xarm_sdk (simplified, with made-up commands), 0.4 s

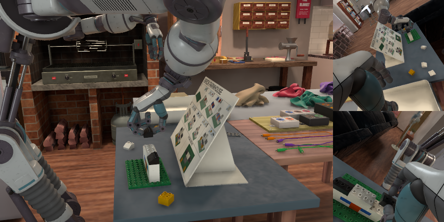R 328 -242 891, -2 1 -100, -97 24 2, 13, tips 25 34 133, 26 80 136, 9 55 79. L 582 297 1108, 0 1 -100, -1 100 1, 46, tips 21 -25 153, 33 -91 155, 9 -91 154. Base. Camera -4 -1130 1224, 40 88 -26, 91 -42 -2
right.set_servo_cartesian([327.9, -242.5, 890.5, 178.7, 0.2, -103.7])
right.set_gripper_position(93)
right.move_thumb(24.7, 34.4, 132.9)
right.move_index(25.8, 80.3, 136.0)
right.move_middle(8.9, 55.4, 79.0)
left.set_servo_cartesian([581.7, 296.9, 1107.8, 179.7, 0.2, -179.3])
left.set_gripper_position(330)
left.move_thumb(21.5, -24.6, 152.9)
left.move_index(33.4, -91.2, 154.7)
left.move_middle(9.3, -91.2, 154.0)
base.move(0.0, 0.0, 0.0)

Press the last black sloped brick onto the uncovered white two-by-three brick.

right.set_servo_cartesian([326.8, -242.6, 857.8, 178.9, 0.4, -103.7])
right.set_gripper_position(0)
right.move_thumb(25.0, 46.2, 128.3)
right.move_index(28.8, 64.4, 128.0)
right.move_middle(9.0, 55.5, 79.0)
left.set_servo_cartesian([581.3, 297.0, 1106.5, 179.7, 0.1, -179.4])
left.set_gripper_position(329)
left.move_thumb(21.7, -24.7, 153.0)
left.move_middle(9.3, -91.0, 154.0)
base.move(-0.1, 0.0, 0.0)
